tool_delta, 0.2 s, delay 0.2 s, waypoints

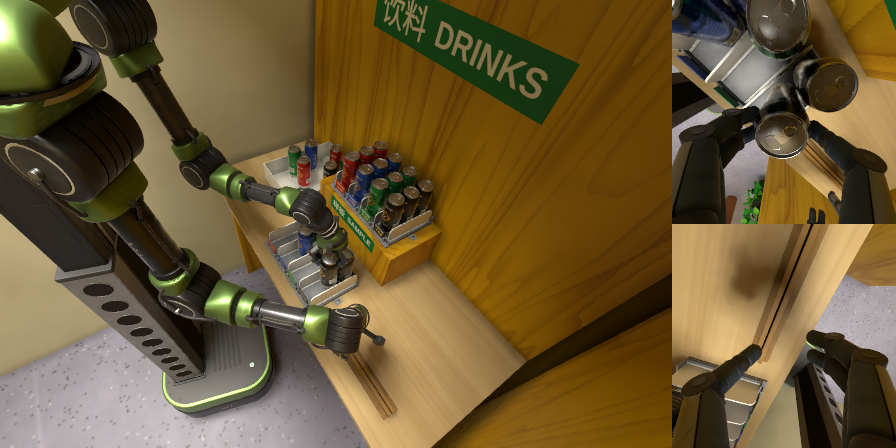R 92 880 323, 0 100 -1, -48 -1 -88, 49, tips 0 -33 145, 12 32 146, -12 33 146. L 36 846 553, -1 100 0, 97 1 -23, 49, tips 0 32 144, 12 -34 146, -12 -33 146. Base. Camera 1010, 5 77 64, 100 -6 0

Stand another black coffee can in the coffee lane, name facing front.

R500499500500500500499t500500500i500500500m500500500 L502500525500500500485t500480494i500518496m500517496 B500500500
